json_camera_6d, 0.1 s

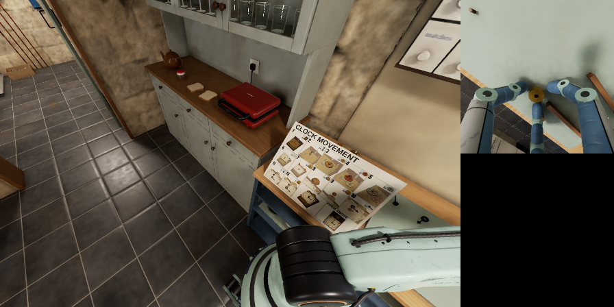R 836 428 561, -1 66 75, 51 -64 57, 36, tips 0 -26 147, 23 13 146, -22 13 147. Base. Camera 1529, 0 -66 -75
{"arm": {"position": [0.836, 0.428, 0.561], "rotation": [-0.858, -0.392, 0.331, 0.513, -0.643, 0.569], "gripper": 0.036, "thumb": [0.000, -0.026, 0.147], "index": [0.023, 0.013, 0.146], "middle": [-0.022, 0.013, 0.147]}, "base": [0.000, 0.000, 0.000]}

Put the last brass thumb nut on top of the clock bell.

{"arm": {"position": [0.836, 0.429, 0.560], "rotation": [-0.858, -0.392, 0.331, 0.513, -0.643, 0.569], "gripper": 0.037, "thumb": [0.000, -0.026, 0.147], "index": [0.023, 0.013, 0.147], "middle": [-0.023, 0.013, 0.146]}, "base": [0.000, 0.000, 0.000]}
